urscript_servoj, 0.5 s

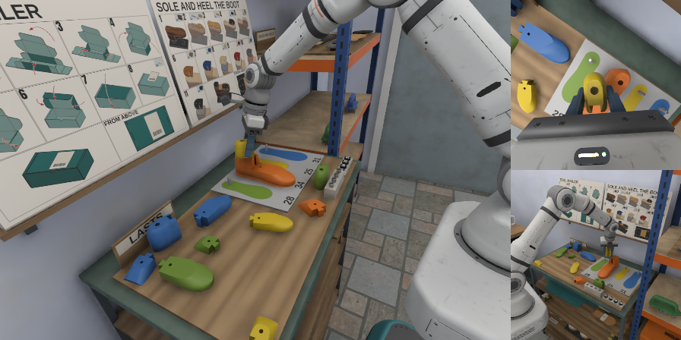R joints -1 39 88 16 45 -62, 691 49 131, 15 19 -97, 79 -62 0, 39. Torso joints 482. Base. Camera 145 565 501, 61 -61 -51, -73 -68 -7
servoj([-0.0092, 0.6770, 1.5404, 0.2755, 0.7909, -1.0795])
rq_move(164)
set_torso([0.482])
set_base([0.000, 0.000, 0.0000])

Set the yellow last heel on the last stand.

servoj([0.1141, 0.8339, 1.3491, 0.1459, 0.7424, -0.4938])
rq_move(255)
set_base([0.000, 0.000, 0.0003])
